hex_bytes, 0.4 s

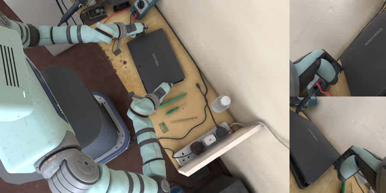R 91 1219 278, 30 91 27, 68 -41 61, 0, tips 18 37 68, 14 43 105, 5 37 62. L -4 1218 514, 37 92 16, -85 40 -34, 0, tips 18 -37 67, 15 -38 104, 5 -37 62. Base. Camera 1242, 0 98 19, 100 0 0

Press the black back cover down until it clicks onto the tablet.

7C97D8831800800800FFF8008008008097DD7F88008008007CB80A825800800800FFF8008008007FB7D780B800800800800800800
